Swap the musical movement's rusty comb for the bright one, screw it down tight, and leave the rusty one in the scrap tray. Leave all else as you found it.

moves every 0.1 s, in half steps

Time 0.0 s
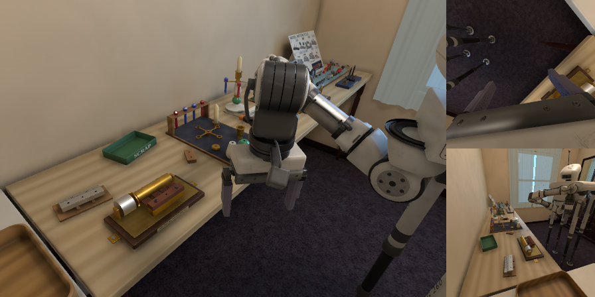C532 R518592338498600501402499481110e538555422

hold
R500496500
R500484500e500484500
R500468500e500468500
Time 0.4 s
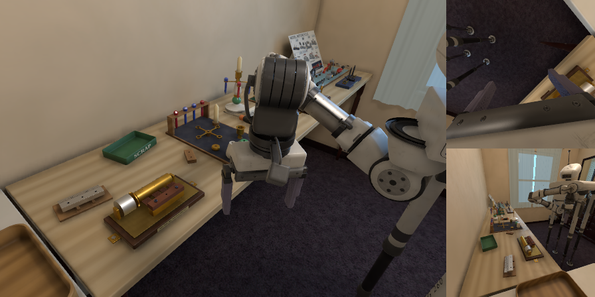C532 R518590338498600501402499481110e538554422

R500454500e500456500
R500446500e501452497
R500448500e501454497
R502458499e500458500
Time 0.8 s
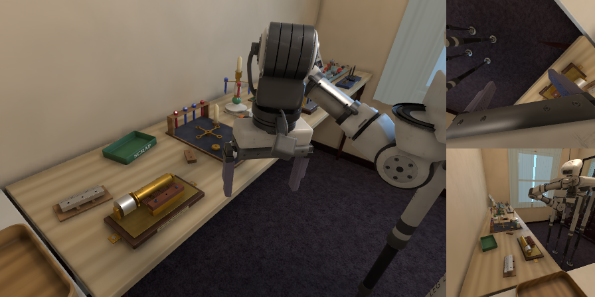C532 R518579338498600501402499481110e539545422

R500460500e500458500
R500458500e500458500
R500460500e500460500
R500462500e500460500
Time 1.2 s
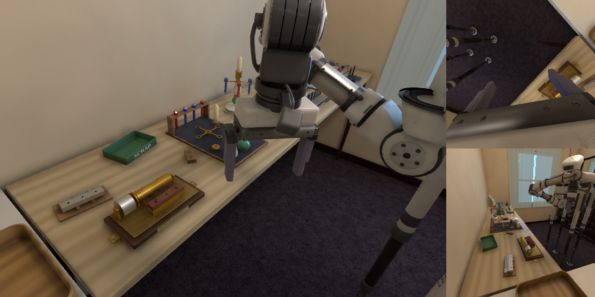C532 R518571338498600501402499481110e539536422

R500460500e500460500
R500464500e498462501
R500476500e499466503
hold
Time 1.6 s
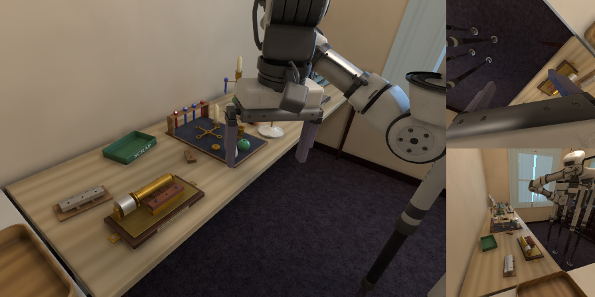C532 R518565338498600501402499481110e538529422

hold
hold
hold
R500498500
B502501501
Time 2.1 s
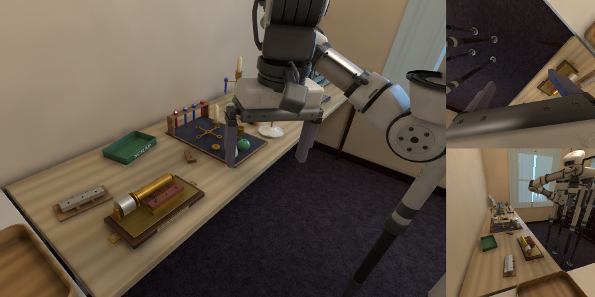C532 R518565338498600501402499481110e538528422

B509505503
B521512507
B533519512
B544525516
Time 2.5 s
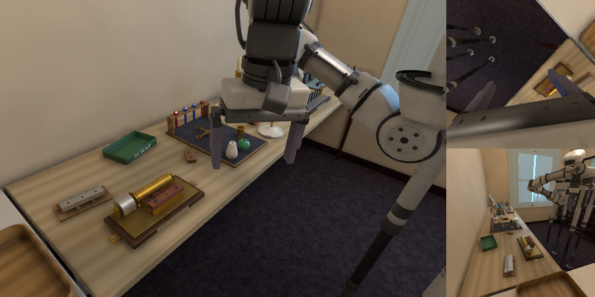C532 R510564335498600501402498479110e529528419

B551529519
B556532520
B556533520
B554532519
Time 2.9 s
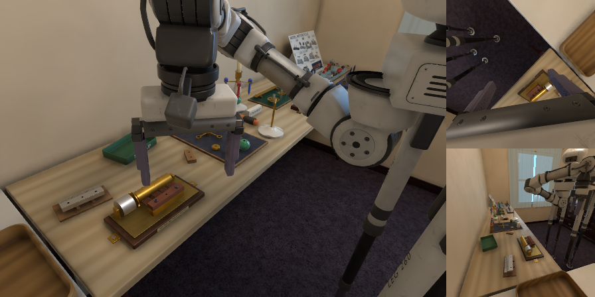C532 R485565324498600501404499474110e499528410

B549528518
B542523515
B531517512
B519511507
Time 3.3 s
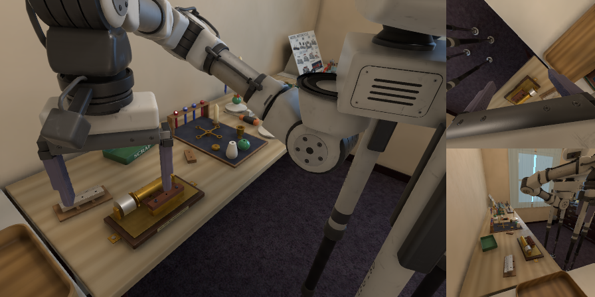C532 R465565315499600501405499469110e476528401

hold
hold
hold
hold
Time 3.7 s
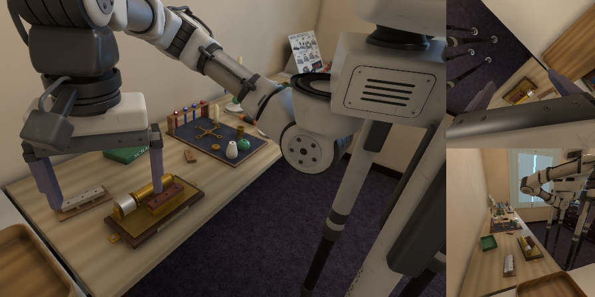C532 R464565314498600501405499469110e474528400

hold
hold
hold
R499502517501512502460
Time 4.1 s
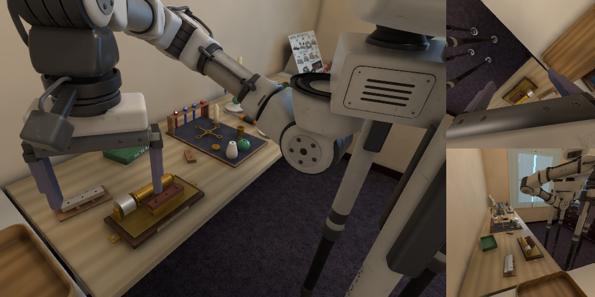C532 R464565314498600501405499469110e474528400

R496506537502526503460
R492510563504544507460
R490512582506556508500e557486560
R490514596507564510500e572482567
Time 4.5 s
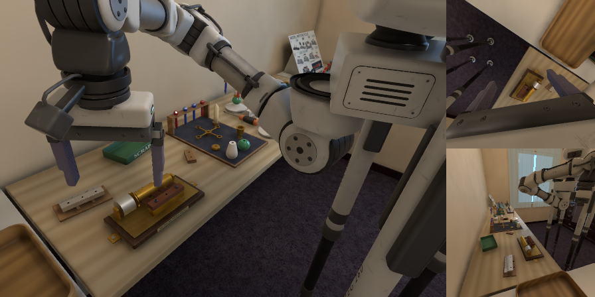C532 R463567326495600505400495496098e481527410

R491516602508568512460e580484569
R493516608506570513500e586492567
R494516613504568514500e593498567
R498514619503568515500e601502565
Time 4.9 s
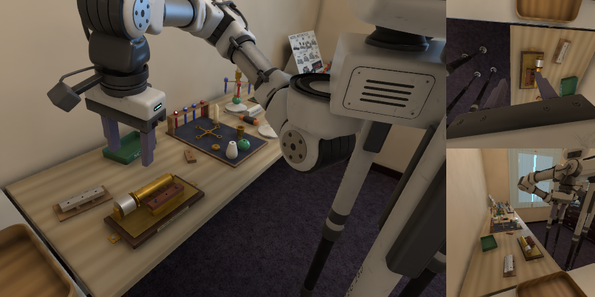C532 R461570347490599512411486543058e499525424

R504514620502568518500e608506560
R510516623501568519500e616512555
R514516625501566519500e620516547
R521516628502566521500e626522541
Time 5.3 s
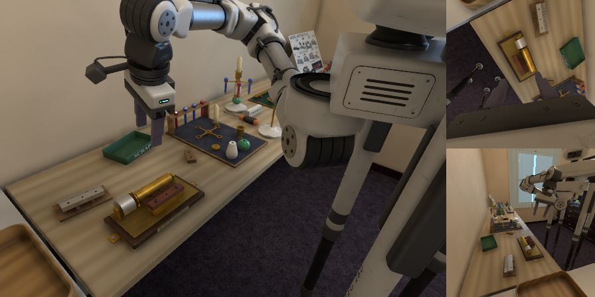C532 R463573373485597519444476579058e523527435

R527514626500566522500e629528531
R535514624498566523500e631534523
R540514620497566524500e630536511
R542516614497564524500e626536502
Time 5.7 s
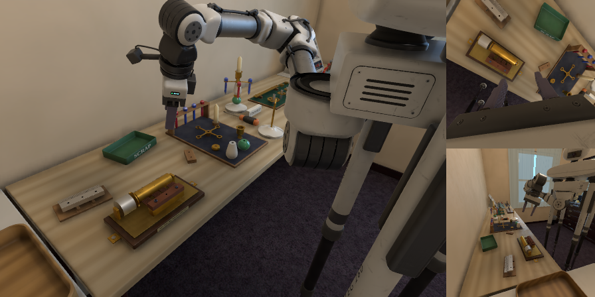C532 R470576398479594526491472596058e550534440

R545516610496564527500
R546514604495564528500
R547514599495564528500
R543514586495558528500e591542475
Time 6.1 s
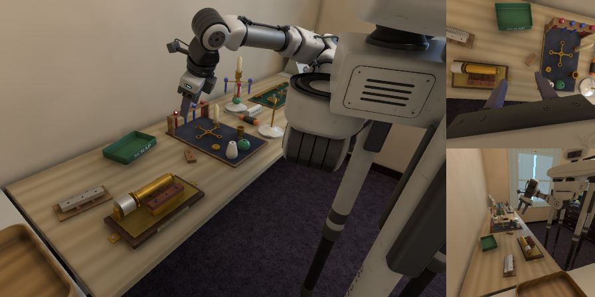C532 R479579420475591533539479590058e574544438

R536512572495550525500e577536475
R527508552496538519500e554528480
R515506533496524512500
R508504516499512506500
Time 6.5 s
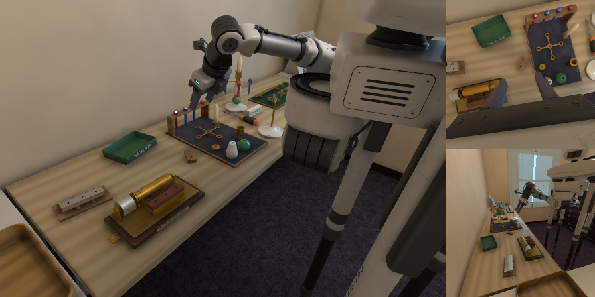C532 R485581431471588537565490575058e586551434

hold
R500500500
hold
hold
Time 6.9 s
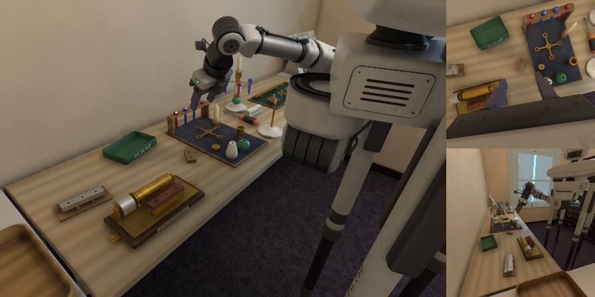C532 R485581432472588538567490574058e586551434

hold
R511504517492516506500
R523508538485534513500
R538514564476556518500e540534480
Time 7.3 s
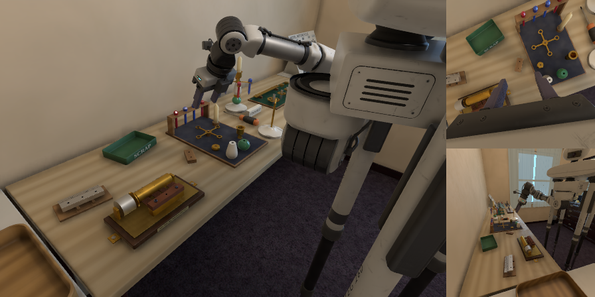C532 R488583437472589536578499563058e589554433

R548518579471572522500e544532475
R555520589468584524500e545536474
R558520594467590527500e535538477
R559522595468592524500e528534481
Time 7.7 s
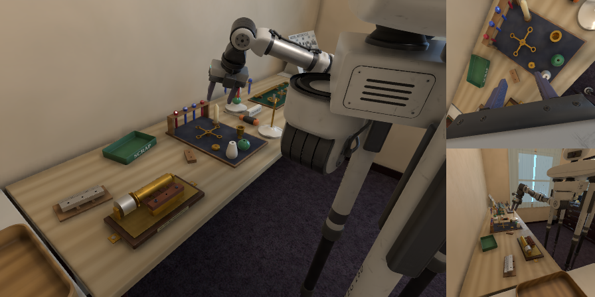C532 R499587455476592530597524505058e597561428

R559522595468592521500e522526486
R556522595470592520500e511520491
R556520595470594520500e505516497
R556520595472594519500e500508500
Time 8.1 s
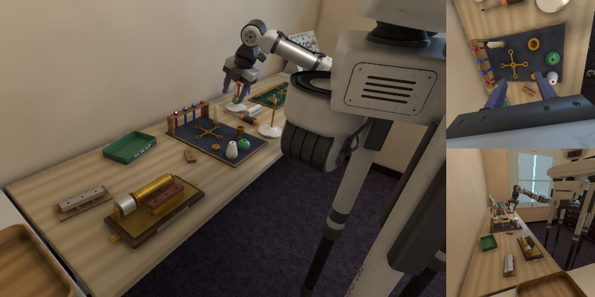C532 R511591475480595523574530440058e600565426

R559522595472594516500
R556518595476594514500
R558524594475596512500e482504512
R556526595476598511500e476498518
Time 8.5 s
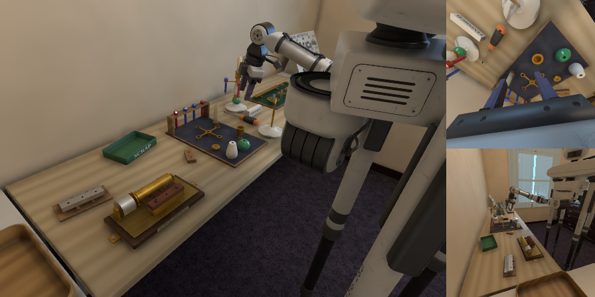C532 R523596495484597516515519403058e597567428

R554530591477598508500e470500520
R550548585478598507500e463512525
R544558576480596506500e464512522
R535576556485578503500e473526513
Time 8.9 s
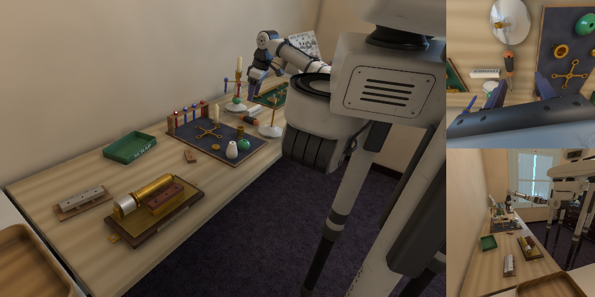C532 R534606511488599510449502414058e590569432

R521576539491554501500e479528509
R509564521496526501500e489526502
R502544506
R500522500
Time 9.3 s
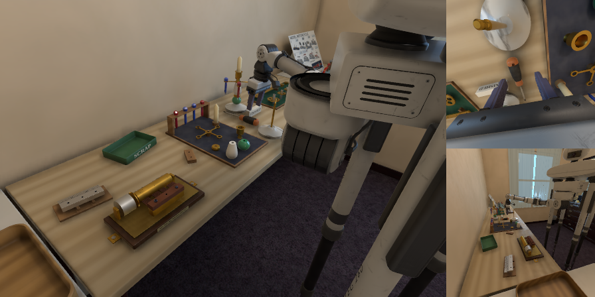C532 R535618515489599508435499424058e587574433

R500508500502500499500
hold
hold
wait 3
R502516506500500500490
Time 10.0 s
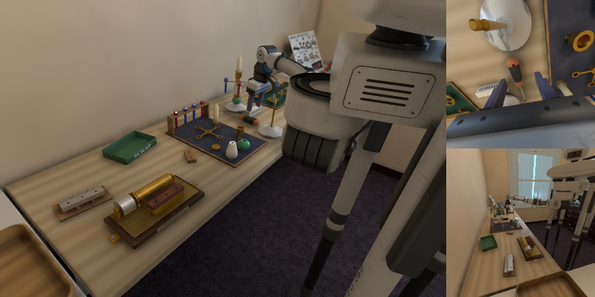C532 R535618515490599509435500424058e587574433

R507536514
R509556521
R509562521500498500500
R504562514e490524499
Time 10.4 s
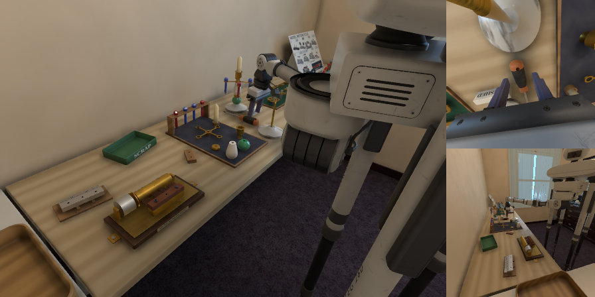C532 R537628518489599509435500424048e585579434

R502558506e495524496
R501548502e498518497
R500536500
R500518500
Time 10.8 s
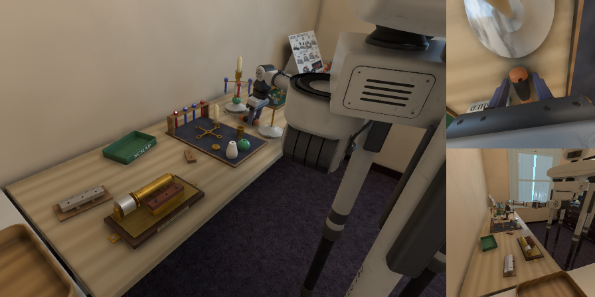C532 R537638519489599509435500424048e584583433

R500506500
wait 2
R500500500500500500460
R500500500500500500460
R500500500500500500460
hold
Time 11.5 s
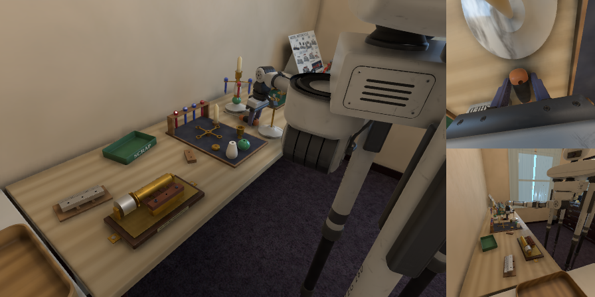C532 R537639519489599509435500424034e584583433

R500500500500500500460
hold
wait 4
R500478500
R500452500499498498500
